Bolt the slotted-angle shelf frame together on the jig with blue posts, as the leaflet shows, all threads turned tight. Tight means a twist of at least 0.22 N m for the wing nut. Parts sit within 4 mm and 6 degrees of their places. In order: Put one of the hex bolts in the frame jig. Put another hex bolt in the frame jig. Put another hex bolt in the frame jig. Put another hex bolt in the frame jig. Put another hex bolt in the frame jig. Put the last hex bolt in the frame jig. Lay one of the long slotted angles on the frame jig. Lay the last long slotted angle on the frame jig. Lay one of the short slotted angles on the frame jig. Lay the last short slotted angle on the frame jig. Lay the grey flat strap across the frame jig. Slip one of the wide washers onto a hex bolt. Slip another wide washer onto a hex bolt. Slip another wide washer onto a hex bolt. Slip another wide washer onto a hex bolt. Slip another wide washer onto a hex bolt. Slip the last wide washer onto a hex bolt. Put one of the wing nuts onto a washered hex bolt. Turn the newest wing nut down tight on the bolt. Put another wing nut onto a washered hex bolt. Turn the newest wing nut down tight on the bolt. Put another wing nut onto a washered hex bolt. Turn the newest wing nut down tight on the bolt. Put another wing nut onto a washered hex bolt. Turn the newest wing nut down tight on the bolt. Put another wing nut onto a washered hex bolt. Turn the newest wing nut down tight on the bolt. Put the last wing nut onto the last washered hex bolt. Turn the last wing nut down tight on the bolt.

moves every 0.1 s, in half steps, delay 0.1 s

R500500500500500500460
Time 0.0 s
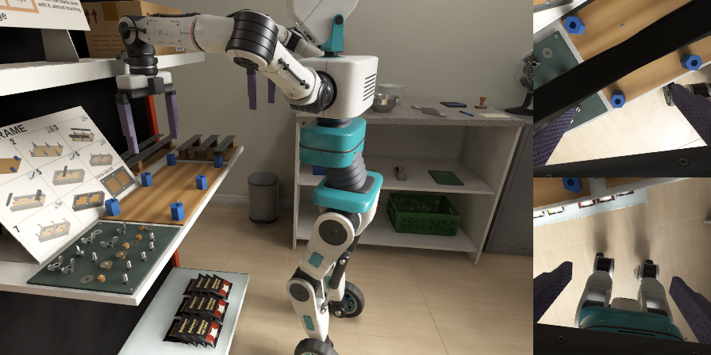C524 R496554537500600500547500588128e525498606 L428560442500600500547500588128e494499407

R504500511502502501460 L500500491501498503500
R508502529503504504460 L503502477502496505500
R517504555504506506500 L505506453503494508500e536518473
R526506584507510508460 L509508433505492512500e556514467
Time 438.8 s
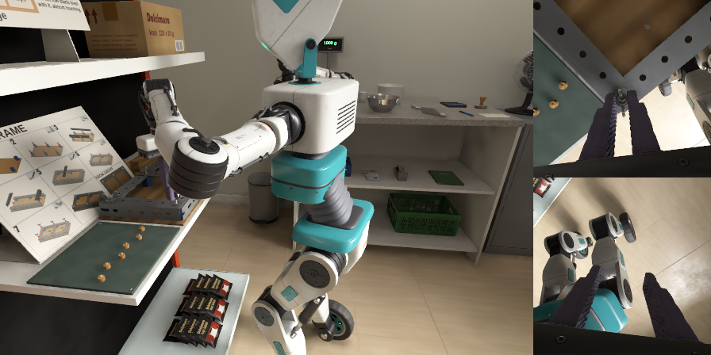C524 R532584574515596475586500551056e588545615 L439593430500600500566500575015e472546366

hold
L500502500
hold
L500504500
L500508500
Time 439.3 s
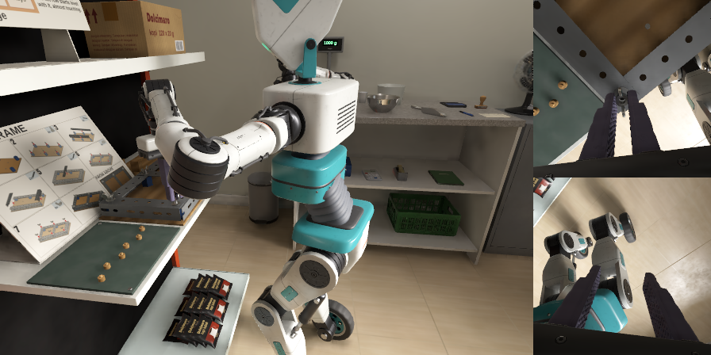C524 R532584574515596475586500551056e588545615 L439593430500600500566500575015e473546366

L500510500
L500508500
L500508500
hold
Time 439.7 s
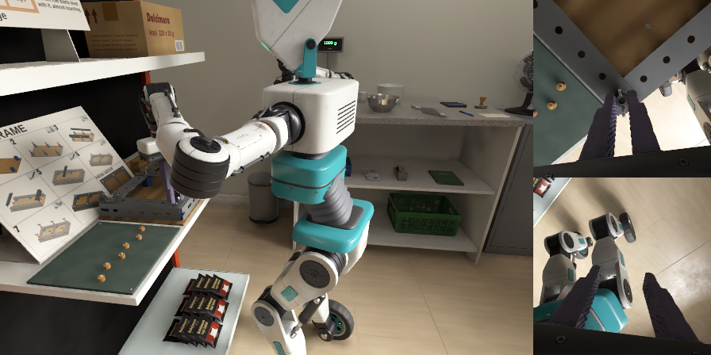C524 R532584574515596475586500551056e588545615 L439595430500600500566500575015e473546365

L500500500
hold
hold
hold
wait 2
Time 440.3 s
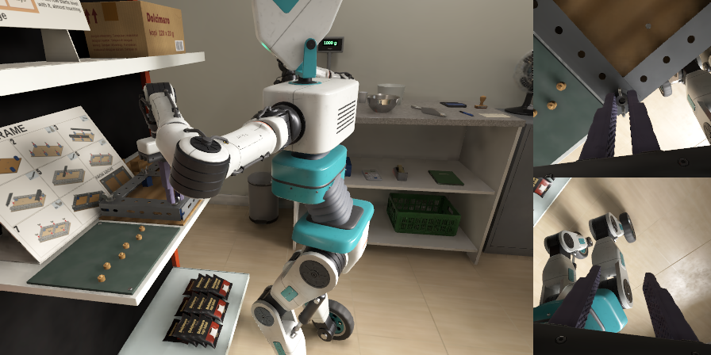C524 R532584574515596475586500551056e588545615 L439595430500600500566500575015e473546365

L500502500500546500500
L500504500500594500500
L498504499500610500500
L500504500500612500500
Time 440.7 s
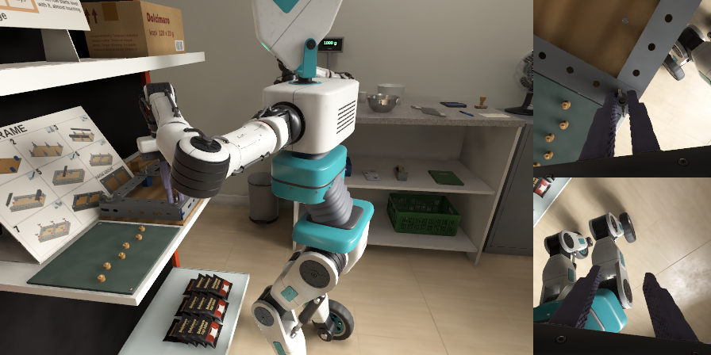C524 R532584575515596475586500551056e588545615 L439595430500600500592500540015e473546365

L500504500499612502500
L500504500499612502500
L500502500500612500500e498506499
L500502500501612498500
